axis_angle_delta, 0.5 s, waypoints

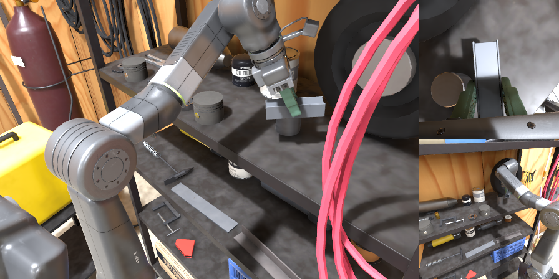R 349 -353 1482, 5 -43 -90, -100 2 -7, 32. Camera -276 -250 1829, 82 11 -57, 8 -99 -7

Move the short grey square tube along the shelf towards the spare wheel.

position: -9.2 -7.6 -4.0; rotation: 0.07 -0.04 -1.00 34.8; gripper: 0.0
